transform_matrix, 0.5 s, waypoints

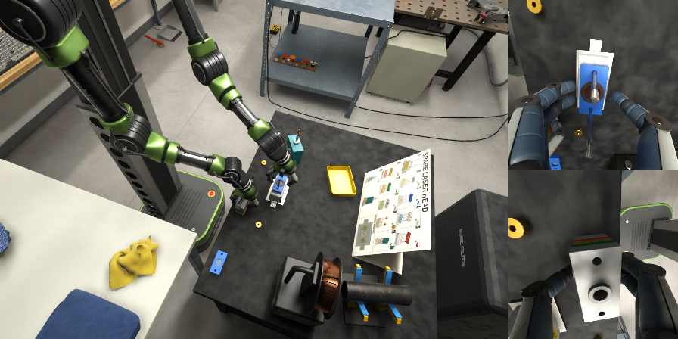R 480 -127 30, -11 0 -99, -99 1 11, 33, tips 0 -24 144, 12 26 146, -12 26 146. L 602 -6 99, -1 0 -100, 100 -1 -1, 52, tips 0 36 146, 12 -34 146, -12 -34 147. Base. Camera 660 -607 1054, -16 54 -83, 94 33 4
right matrix: -0.013 -0.994 -0.107 0.480 -1.000 0.013 -0.003 -0.127 0.005 0.107 -0.994 0.030; gripper: 0.033; thumb: 0.000 -0.024 0.144; index: 0.012 0.026 0.146; middle: -0.012 0.026 0.146
left matrix: 0.014 1.000 -0.006 0.602 1.000 -0.014 0.004 -0.006 0.004 -0.006 -1.000 0.099; gripper: 0.052; thumb: 0.000 0.036 0.146; index: 0.012 -0.034 0.146; middle: -0.012 -0.034 0.147
base: 0.000 0.000 0.000

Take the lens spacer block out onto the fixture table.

right matrix: -0.013 -0.994 -0.107 0.481 -1.000 0.013 -0.004 -0.126 0.005 0.107 -0.994 0.030; gripper: 0.019; thumb: 0.000 0.008 0.129; index: 0.012 -0.001 0.136; middle: -0.012 -0.002 0.135
left matrix: 0.014 1.000 -0.002 0.601 1.000 -0.014 0.002 -0.006 0.002 -0.002 -1.000 0.088; middle: -0.012 -0.034 0.146
